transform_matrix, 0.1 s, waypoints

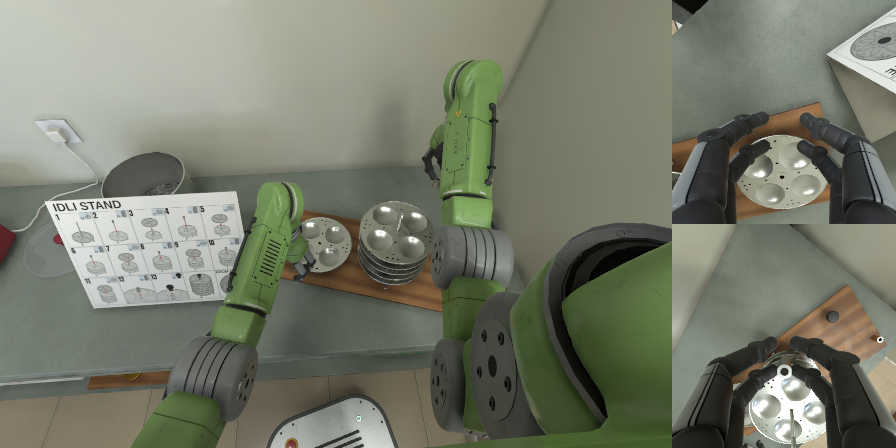R 525 -446 247, 6 -13 -99, -93 -36 -1, 12, tips 18 -14 146, 18 14 146, -18 15 147, -18 -15 147. L 488 -39 84, -2 3 -100, 76 65 0, 33, tips 18 25 147, 18 -25 147, -18 -24 146, -18 24 147. Base. Camera 102 -25 810, 54 -18 -82, -32 -95 0
right matrix: 0.359 -0.931 0.064 0.525 -0.923 -0.365 -0.126 -0.446 0.141 -0.014 -0.990 0.247; gripper: 0.012; thumb: 0.018 -0.014 0.146; index: 0.018 0.014 0.146; middle: -0.018 0.015 0.147; ring: -0.018 -0.015 0.147
left matrix: -0.646 0.763 -0.024 0.488 0.763 0.646 0.030 -0.039 0.039 0.001 -0.999 0.084; gripper: 0.033; thumb: 0.018 0.025 0.147; index: 0.018 -0.025 0.147; middle: -0.018 -0.024 0.146; ring: -0.018 0.024 0.147
base: 0.000 0.000 0.000

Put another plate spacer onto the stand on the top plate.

right matrix: 0.621 -0.775 0.114 0.510 -0.767 -0.631 -0.118 -0.397 0.164 -0.014 -0.986 0.267; middle: -0.018 0.010 0.145; ring: -0.018 -0.009 0.145
left matrix: -0.637 0.770 -0.024 0.488 0.770 0.638 0.023 -0.039 0.033 -0.003 -0.999 0.085
